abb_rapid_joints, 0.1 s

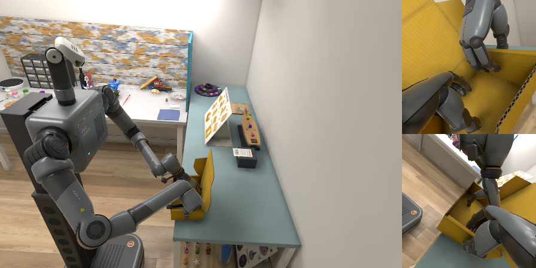R joints 39 41 -50 92 82 -66 -53, 535 -82 906, 1 -5 -100, -7 100 -5, 16, tips 17 33 122, 25 65 125, 6 67 124, -14 67 121. L joints 17 24 -50 100 1 -64 49, 531 37 879, 1 -1 -100, -98 21 -1, 61, tips 16 -8 123, 27 -85 125, 6 -85 125, -16 -87 121. Torso joints 774. Base. Camera 576 -792 1838, -1 83 -56, 100 5 7
T_ROB_R: MoveAbsJ [38.9,41.0,-49.7,92.3,82.1,-65.7,-52.6], vmax, fine, tool0;
T_ROB_R: g_MoveTo 16.3;
T_ROB_R: Set_thumb [16.8,33.0,122.5];
T_ROB_R: Set_index [25.1,65.0,124.8];
T_ROB_R: Set_middle [5.6,66.5,123.5];
T_ROB_R: Set_ring [-14.3,66.7,120.7];
T_ROB_L: MoveAbsJ [16.7,24.3,-50.2,100.4,1.1,-64.1,48.9], vmax, fine, tool0;
T_ROB_L: g_MoveTo 60.6;
T_ROB_L: Set_thumb [15.9,-8.3,123.2];
T_ROB_L: Set_index [27.1,-85.5,124.5];
T_ROB_L: Set_middle [5.6,-85.3,124.6];
T_ROB_L: Set_ring [-16.1,-86.5,121.0];
Set_torso [774.0];
Set_base [0.0,0.0,0.0];

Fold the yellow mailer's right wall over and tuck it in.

T_ROB_R: MoveAbsJ [38.9,41.1,-49.8,92.5,82.1,-65.8,-52.4], vmax, fine, tool0;
T_ROB_R: g_MoveTo 1.3;
T_ROB_R: Set_thumb [19.2,49.9,117.0];
T_ROB_R: Set_index [24.2,53.5,121.3];
T_ROB_R: Set_middle [5.6,65.1,123.1];
T_ROB_R: Set_ring [-14.4,64.9,120.7];
T_ROB_L: MoveAbsJ [16.2,24.2,-50.5,99.0,1.3,-63.0,48.9], vmax, fine, tool0;
T_ROB_L: g_MoveTo 61.1;
T_ROB_L: Set_thumb [16.4,-8.4,123.5];
T_ROB_L: Set_index [26.5,-84.7,124.7];
T_ROB_L: Set_middle [5.6,-85.9,124.9];
T_ROB_L: Set_ring [-15.8,-86.7,121.0];
